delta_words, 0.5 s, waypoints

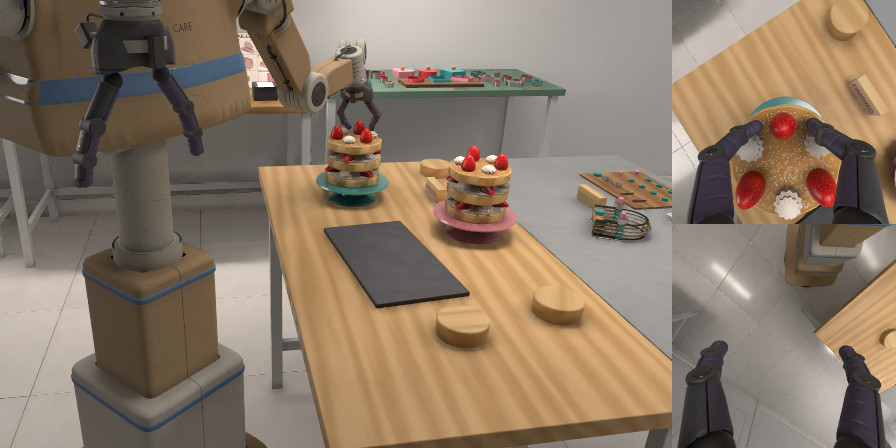R -204 222 678, 0 100 0, 61 0 79, 126, tips 0 -74 146, 0 74 147. L 81 471 1783, 13 92 37, 94 0 -34, 50, tips 0 34 146, 0 -33 147. Base. Camera 1522, 1 40 92, 100 -3 0

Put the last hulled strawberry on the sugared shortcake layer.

R tipaway 0i500500500 L left 23 up 52 near 11 tipaway 1 ccw 3 tipright 1 open 1i500500500 B500500500
